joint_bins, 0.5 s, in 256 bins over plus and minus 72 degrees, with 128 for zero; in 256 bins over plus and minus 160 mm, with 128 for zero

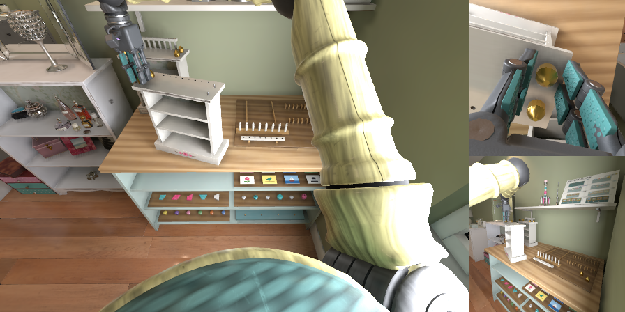R joints 124 16 62 74 -54 -85 -87, 844 -5 335, 0 0 -100, 71 70 -1, 33. Torso joints 516. Base. Camera 124 -34 614, 62 -29 -73, -42 -91 0

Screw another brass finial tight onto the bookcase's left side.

124 130 135 128 122 125 85 41 128 128 128 128
